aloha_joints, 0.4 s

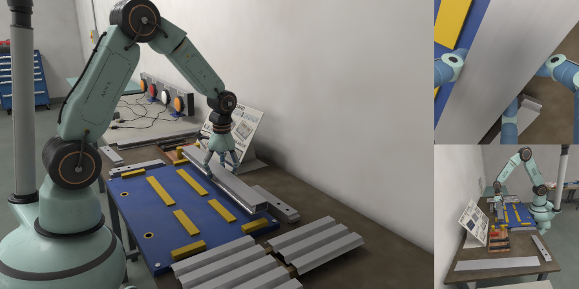R joints 9 16 112 5 40 2, 417 -60 854, 1 2 -100, 97 -25 1, 56, tips 0 -45 146, 27 18 145, -25 19 145. Torso joints 181. Base. Camera -275 -774 1347, 64 68 -37, 72 -69 -1
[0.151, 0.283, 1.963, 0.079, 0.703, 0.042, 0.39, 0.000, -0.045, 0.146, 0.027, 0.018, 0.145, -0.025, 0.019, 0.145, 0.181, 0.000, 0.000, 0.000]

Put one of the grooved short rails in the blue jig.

[0.142, 0.294, 1.970, 0.087, 0.691, 0.043, 0.28, 0.000, -0.022, 0.142, 0.025, 0.002, 0.142, -0.021, 0.000, 0.140, 0.181, 0.000, 0.000, 0.000]
